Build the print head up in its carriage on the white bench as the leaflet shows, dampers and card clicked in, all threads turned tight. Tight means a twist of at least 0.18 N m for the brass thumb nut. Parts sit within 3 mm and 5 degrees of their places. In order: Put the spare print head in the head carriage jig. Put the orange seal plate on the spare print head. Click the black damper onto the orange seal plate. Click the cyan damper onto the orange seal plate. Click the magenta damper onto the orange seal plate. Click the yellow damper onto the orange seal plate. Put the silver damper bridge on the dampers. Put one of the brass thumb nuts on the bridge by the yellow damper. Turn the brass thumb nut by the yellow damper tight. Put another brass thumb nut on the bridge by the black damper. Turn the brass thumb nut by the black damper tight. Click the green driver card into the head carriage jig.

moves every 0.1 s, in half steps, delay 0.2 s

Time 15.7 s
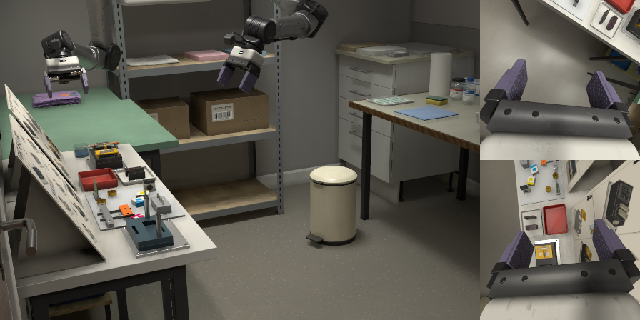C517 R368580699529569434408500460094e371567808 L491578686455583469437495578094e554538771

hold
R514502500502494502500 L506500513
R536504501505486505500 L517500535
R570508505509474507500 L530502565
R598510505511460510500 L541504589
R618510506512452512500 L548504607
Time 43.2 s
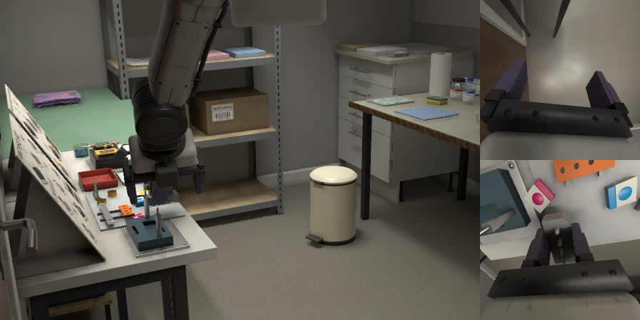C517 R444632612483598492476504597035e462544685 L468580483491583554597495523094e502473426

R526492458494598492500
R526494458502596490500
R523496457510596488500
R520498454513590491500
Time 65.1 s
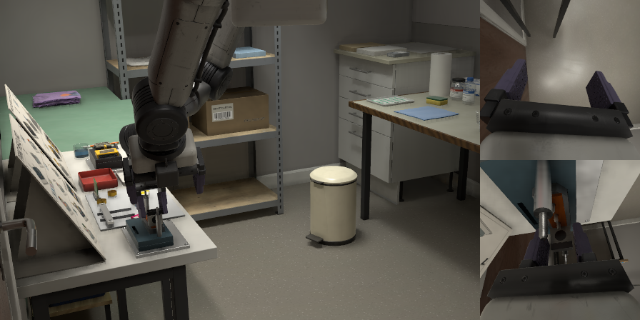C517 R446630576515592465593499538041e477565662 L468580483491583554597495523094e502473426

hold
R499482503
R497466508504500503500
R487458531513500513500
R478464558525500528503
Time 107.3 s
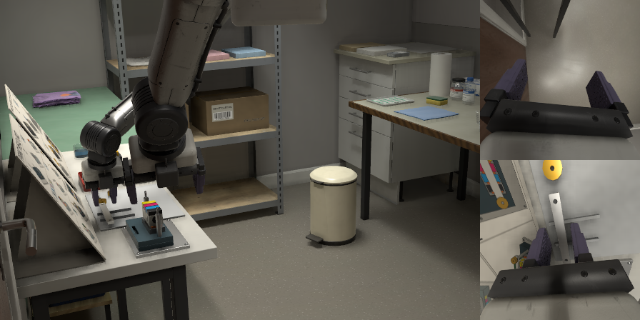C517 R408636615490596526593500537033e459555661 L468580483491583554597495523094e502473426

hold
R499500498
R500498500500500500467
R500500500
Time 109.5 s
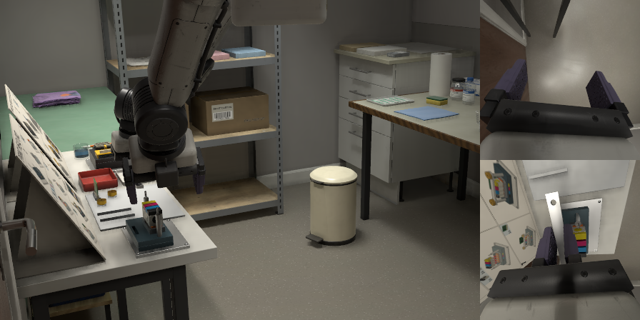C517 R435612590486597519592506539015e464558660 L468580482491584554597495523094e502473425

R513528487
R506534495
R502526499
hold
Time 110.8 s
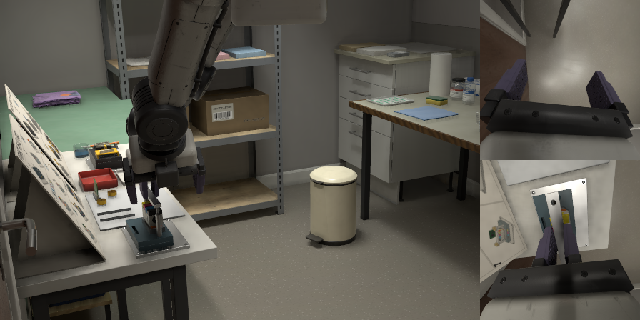C517 R443619583489596526593500538015e466562650 L468580483491583554597495523094e502473426

R500510500
R500510500
R500510500
R500510500
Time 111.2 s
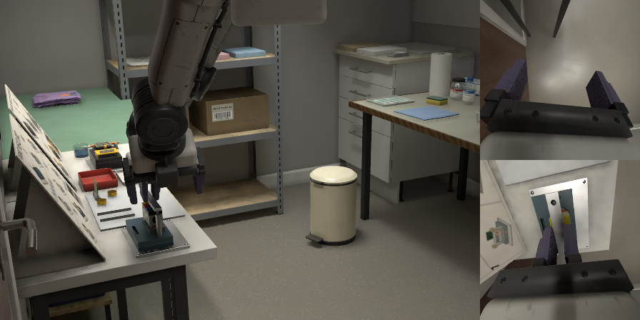C517 R443621583489596526593500538015e467563650 L468580483491583554597495523094e502473426

R500510500
R500510500
R499508498
R500508500
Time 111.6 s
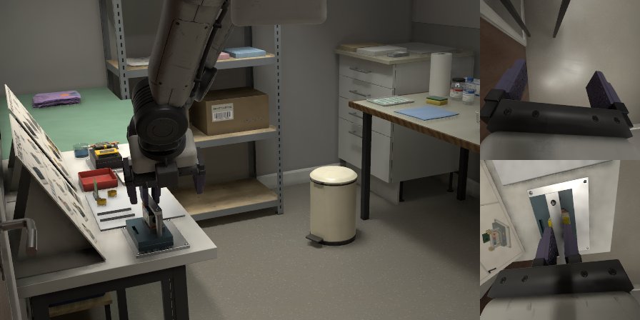C517 R443623583489596526593500538015e467563649 L468580483491583554597495523094e502473426

R500500500
R500498500500500500500
hold
hold
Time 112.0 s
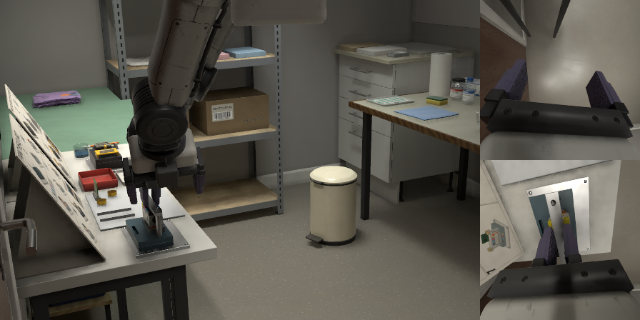C517 R443624583489596526593500538015e467563649 L468580483491583554597495523094e502473426

hold
hold
R500500500500500500510
R500498500
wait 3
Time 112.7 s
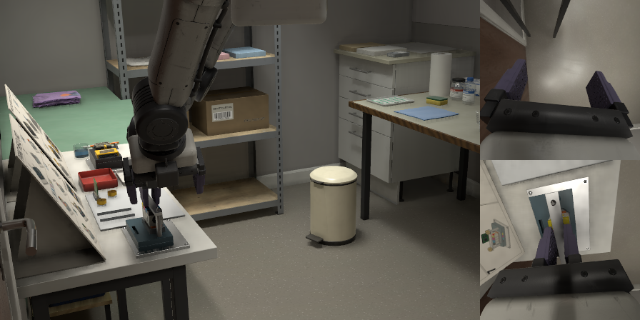C517 R443623583490596526593500538015e467563649 L468580483491583554597495523094e502473426

hold
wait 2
R500482500
R498464505498504501500
R487458522492518506500
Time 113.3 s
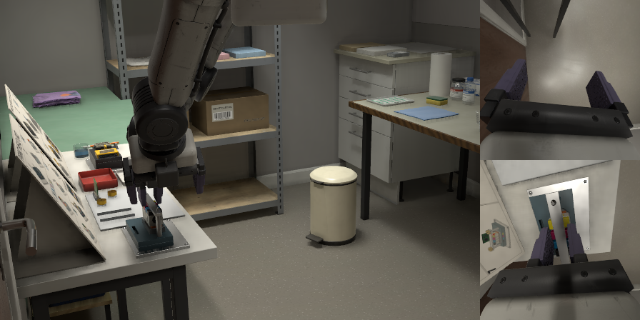C517 R443623583490596526593500538025e467563649 L468580483491583554597495523094e502473426

R474464546483536511505
R458472572469550518500
R444480590459558525509
R436490605456564529500
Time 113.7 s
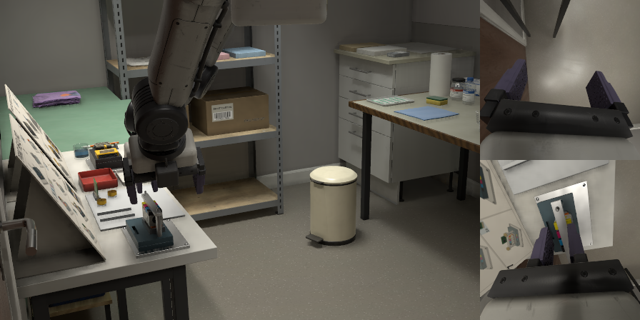C517 R441616587489597521597506526025e468562656 L468580483491583554597495523094e502473426

R435500611459566525507
R435508615469566513500
R436514614478568500503
R438520613487570487500
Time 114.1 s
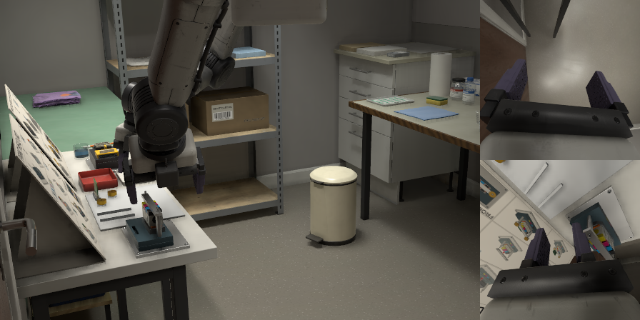C517 R428613607476597500595523478038e479559678 L468580483491583555597495523094e502473426

R443528615493570477500
R446538612497570472500
R452548605496568470500
R460558585496558478500
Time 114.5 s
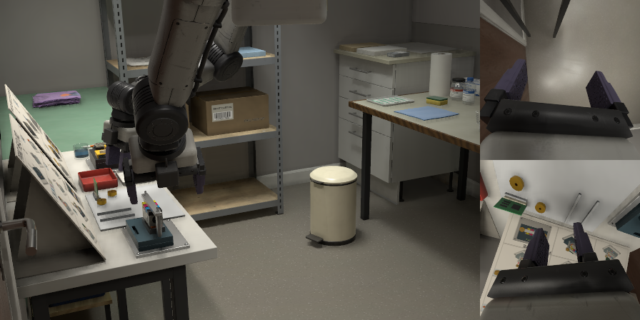C517 R415617631483599499573512433041e483556685 L468580483491583554597495523094e502473426

R468564565496546487500
R482558536497526495500
R491544513
R498524501
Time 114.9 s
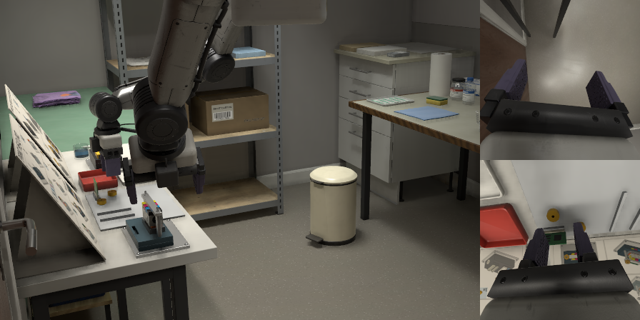C517 R406629650500600500539500408041e477557681 L468580483491583554597495523094e502473426

hold
hold
R500500500500500500500
R500504500
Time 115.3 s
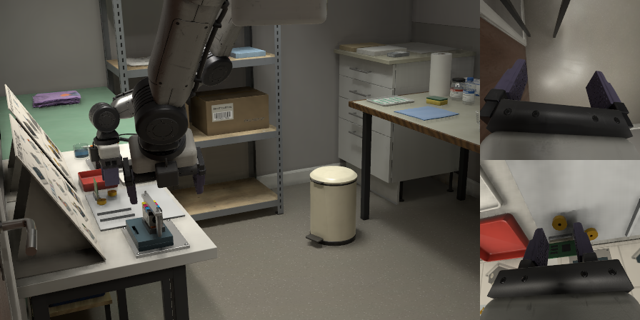C517 R405635651500600500536500407041e476558678 L468580483491583554597495523094e502473426

R500520500
R500536500
R500544500
R500538500
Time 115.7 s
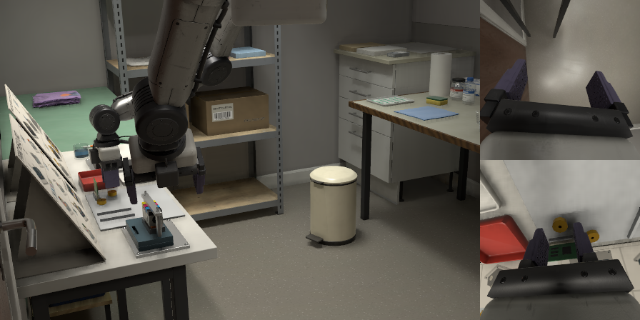C517 R405637651500600499536499407041e476558677 L468580483491583554597495523094e502473426

R500522500
R500508500
hold
R500500500500500500460
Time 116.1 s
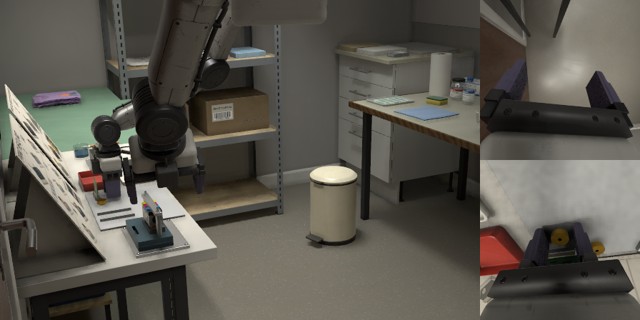C517 R405644651500600499536499407041e474560673 L468580483491583554597495523094e502473426

hold
hold
hold
hold
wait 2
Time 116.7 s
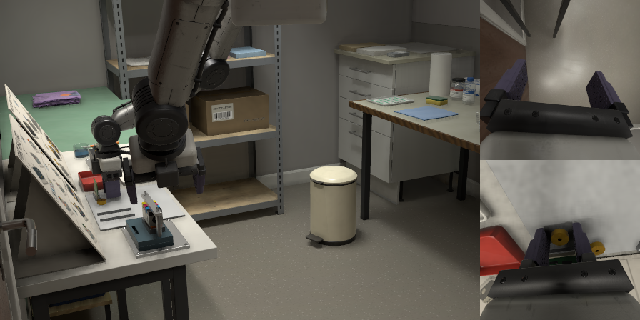C517 R405644651500600499536499407034e474560672 L468580483491583554597495523094e502473426

hold
hold
hold
R500476500500498500500
R502450495501494502500
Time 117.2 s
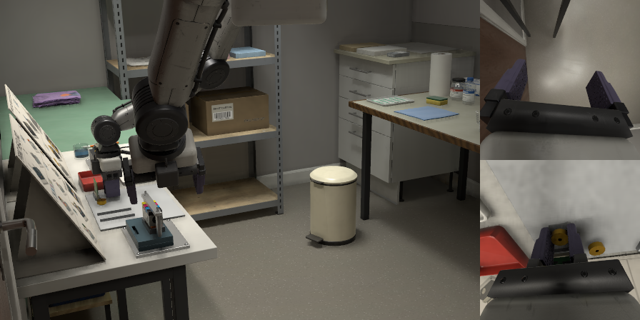C517 R405644651500600499536499407024e474560672 L468580483491583554597495523094e502473426

R509426482501476506500e520482550
R519416462500454513500
R529420441503436528500
R537434421505426538500
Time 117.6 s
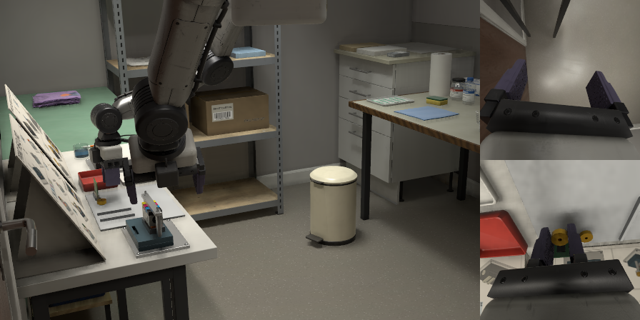C517 R406633649497600500546501411024e477558678 L468580483491583554597495523094e502473426

R552454403509418531500
R557464391514414515500
R566476382516414492500
R571484382517418471500
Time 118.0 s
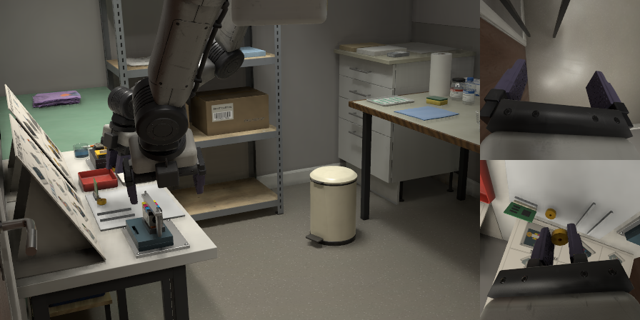C517 R415620632476597497583519448024e484555688 L468580483492583555597495523094e502473425

R573490381514426466500
R569494387510436471500
R559498403504454480500
R545500424502472490500
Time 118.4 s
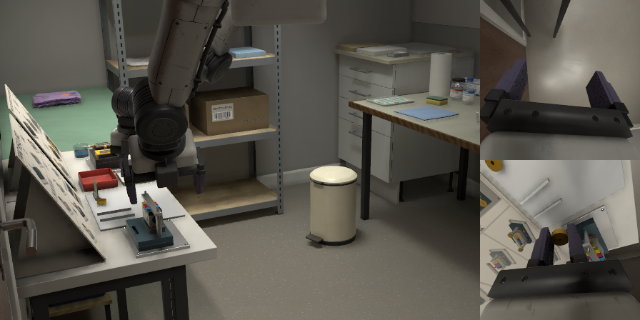C517 R430617608494600499600506502024e476557680 L468580483491583554597495523094e502473425

R530506452501486497500
R517510471
hold
R500502496
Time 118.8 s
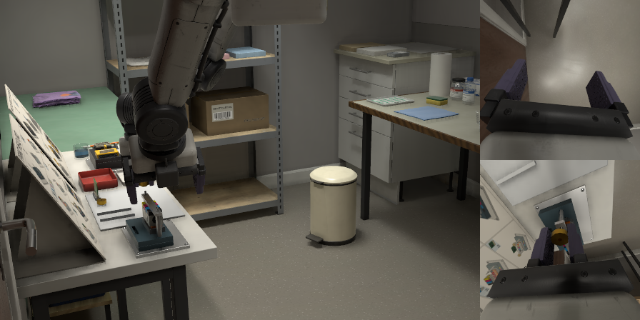C517 R439617595500600500598500521024e472560669 L468580483491583554597495523094e502473426

hold
hold
hold
R500502500499502498500
R500506500
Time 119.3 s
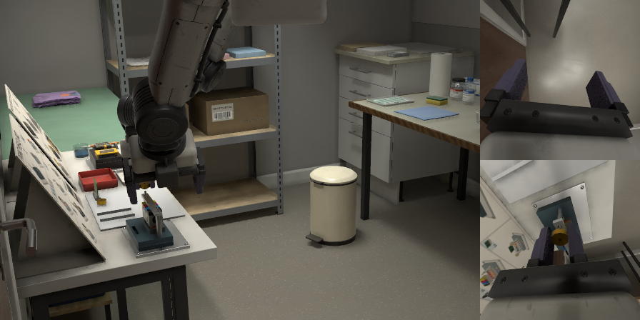C517 R439618594500600500598500521024e472560667 L468580483491583554597495523094e502473425

R500508500
R500510500
R500510500
R500510500
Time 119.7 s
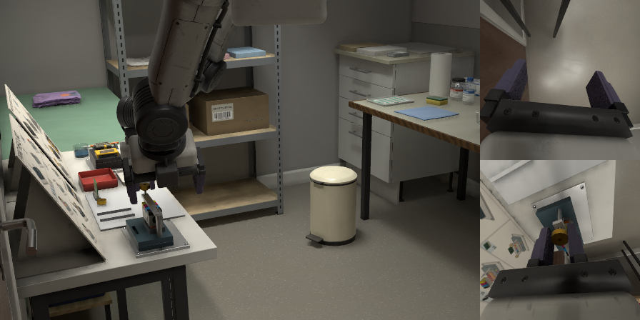C517 R439619593501600500598499520024e472561667 L468580483491583554597495523094e502473425

R500510500
R500510500
R500506500
hold
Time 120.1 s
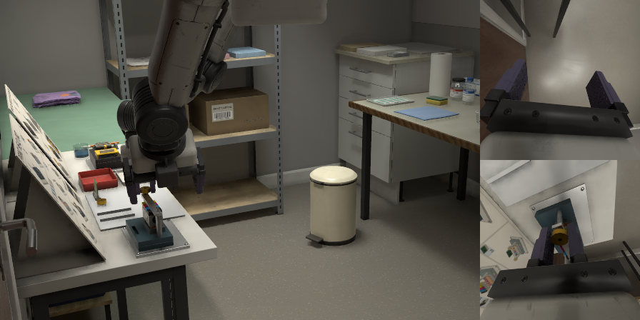C517 R439621594501600500598499520025e472561667 L468580483491583554597495523094e502473425

hold
R500506500500546500500
R499506498498590501500
R499506498498614501500
R499506498500608500510
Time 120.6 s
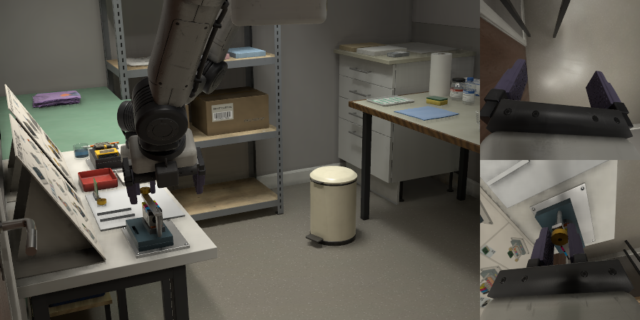C517 R439622594501600500599499510024e474562666 L468580483491583554597495523094e502473425

R500506500500570500509
R500506500498530501500
hold
hold
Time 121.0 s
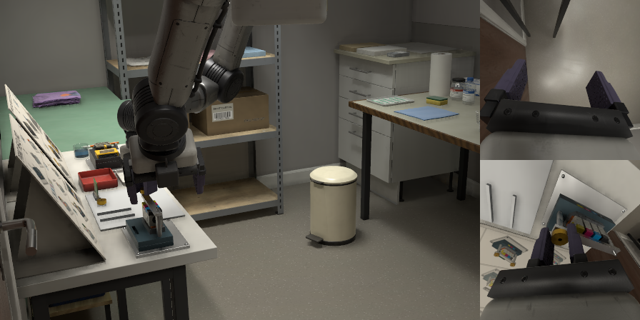C517 R439622594500600499583499445024e484568662 L469580483492583554597495523094e502473426

hold
R502500504
R508498521502500499500
R512496532
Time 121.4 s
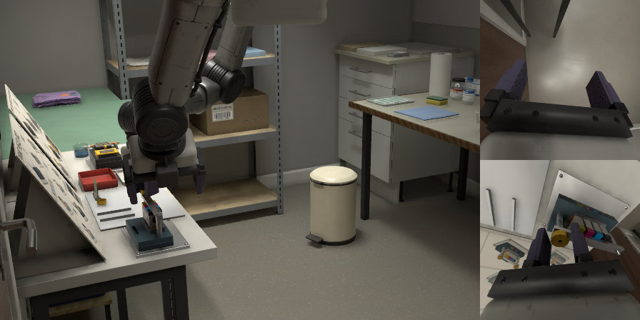C517 R439622594500600499582499442033e485568662 L468580483491583554597495523094e502473426

R485498496
R457500450
R465498439
R503496470501500502500
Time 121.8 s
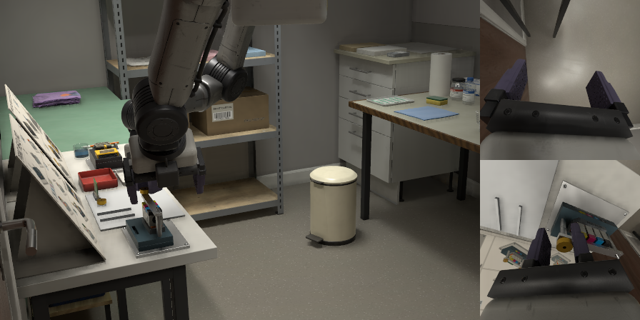C517 R440622597501600499582499442034e485568664 L469581483492583555597495523094e502473425

R543500523
R554502560
R535502561
R496502533
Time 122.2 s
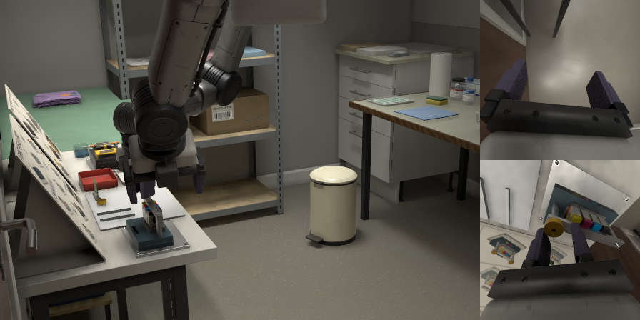C517 R438622590499600500582500442034e484569659 L468580483491583554597495523094e502473426

R455500478
R445500438
R464498437
R503496470
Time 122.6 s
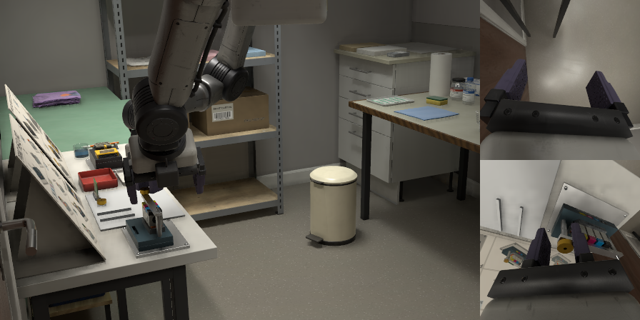C517 R440622597501600499582499443035e485568664 L469580483492583555597495523094e502473425

R543500523e523500533
R553502561
R535502561
R498502532
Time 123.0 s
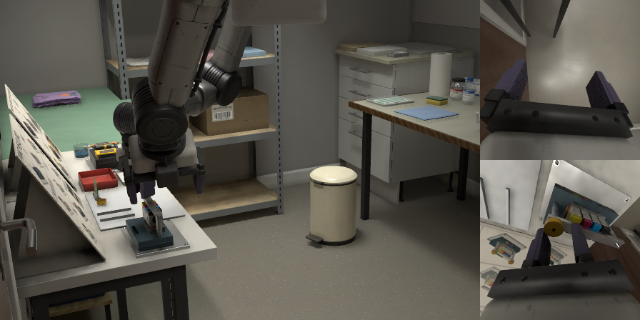C517 R438622590499600500582500442034e483568659 L468580483491583554597495523094e502473426

R455500478
R445500438
R465498439
R502496468
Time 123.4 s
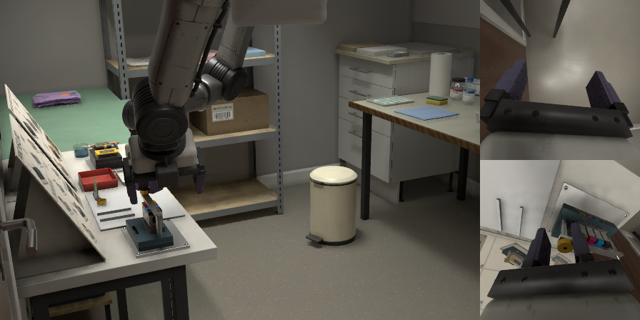C517 R440622597501600499582499443034e485567664 L469580483492583555597495523094e502473425

R543500523
R554502560
R536502563
R496502533
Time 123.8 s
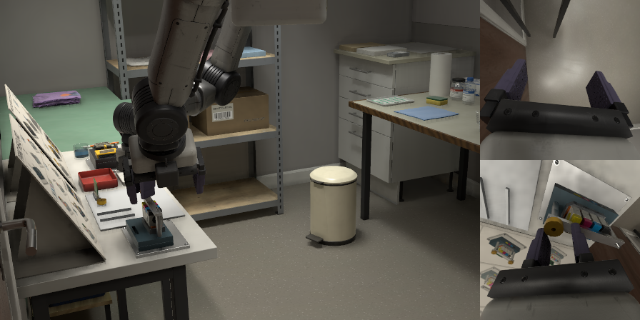C517 R438622590499600500582500442034e483568659 L468580483491583554597495523094e502473426

R455500478
R445498438
R465498439
R502496468
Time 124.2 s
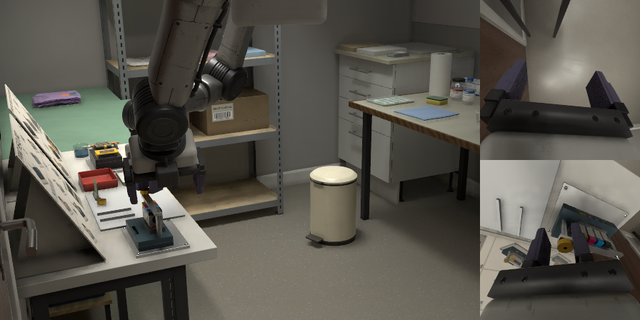C517 R440622597501600499582499443035e485567664 L469580483492583555597495523094e502473425

R545500522
R554500560
R535502561
R496502533
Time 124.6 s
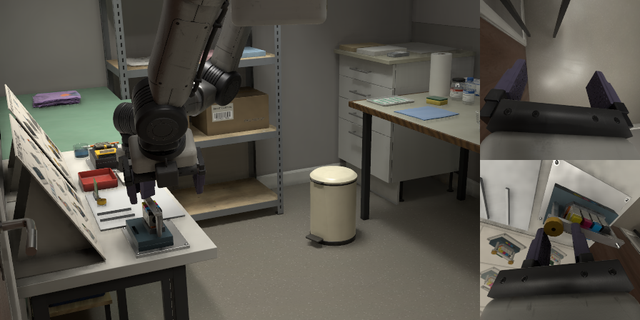C517 R438622590499600500582500442034e483568659 L468580483491583554597495523094e502473426

R455500478
R446498440
R465498439
R502498468
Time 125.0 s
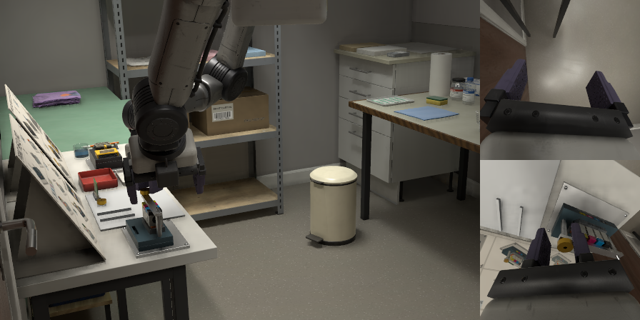C517 R440622597501600499582499443034e485567664 L469580483492583555597495523094e502473425

R543500523
R554500560
R535500561
R496502533
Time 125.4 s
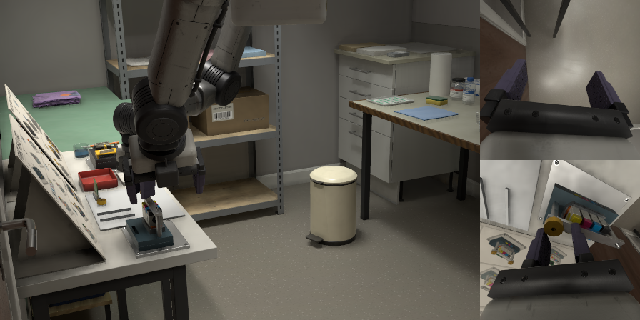C517 R438622590499600500582500442034e483569659 L468580483491583554597495523094e502473426

R457500477
R447500439
R463498438
R502496468
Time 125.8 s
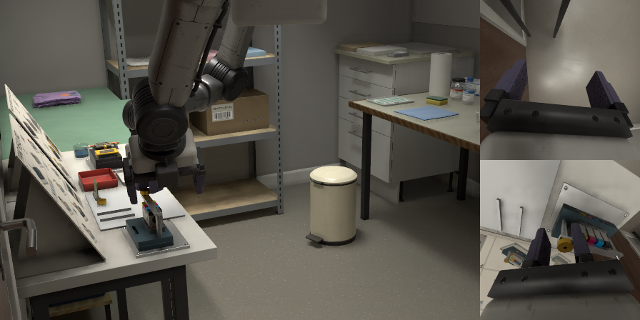C517 R440622597500600499582499443034e485568664 L469580483492583555597495523094e502473425

R543500523
R555502562e541492569
R536502563
R496502533
